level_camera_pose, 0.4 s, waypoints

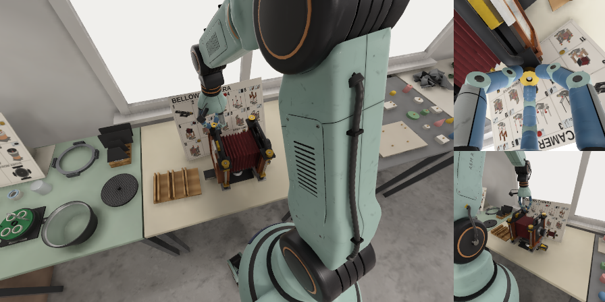R -47 512 468, 0 100 1, -66 -1 75, 20, tips 0 -18 147, 16 8 146, -15 9 146. Base. Camera 771, 0 83 56, 100 0 0
R488628367500600501434499575020t500500500i500500500m500500500 B500500500

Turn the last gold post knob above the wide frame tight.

R488628367500600501406499535027t500496500i503502500m497502500
